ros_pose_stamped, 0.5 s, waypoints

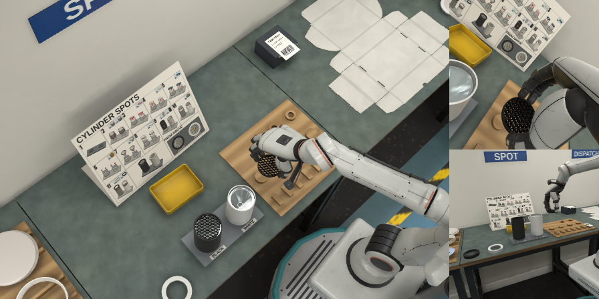R 490 53 165, 0 -3 -100, 100 -6 0, 69, tips 21 22 176, 34 112 178, 9 112 178, -14 61 80, -31 59 73. Base. Camera 214 678 1566, 26 -36 -89, -76 -65 4
pose: {position: {x: 0.4899, y: 0.0534, z: 0.1647}, orientation: {x: 0.727, y: 0.686, z: -0.011, w: 0.009}}
gripper: {position: 0.0691}
thumb: {thumb_x: 0.0212, thumb_y: 0.0215, thumb_z: 0.1765}
index: {index_x: 0.0336, index_y: 0.1116, index_z: 0.1778}
middle: {middle_x: 0.0092, middle_y: 0.1123, middle_z: 0.1777}
ring: {ring_x: -0.0142, ring_y: 0.0612, ring_z: 0.0796}
little: {little_x: -0.0313, little_y: 0.0594, little_z: 0.0725}
base: {forward: 0.0000, left: 0.0000, turn_left: 0.000}

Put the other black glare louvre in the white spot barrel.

pose: {position: {x: 0.4881, y: 0.1649, z: 0.1955}, orientation: {x: 0.653, y: 0.757, z: -0.007, w: 0.005}}
gripper: {position: 0.0541}
thumb: {thumb_x: 0.0215, thumb_y: 0.0313, thumb_z: 0.1756}
index: {index_x: 0.0335, index_y: 0.1066, index_z: 0.1780}
middle: {middle_x: 0.0092, middle_y: 0.1072, middle_z: 0.1769}
ring: {ring_x: -0.0144, ring_y: 0.0616, ring_z: 0.0793}
little: {little_x: -0.0305, little_y: 0.0589, little_z: 0.0730}
base: {forward: -0.0001, left: 0.0000, turn_left: 0.000}
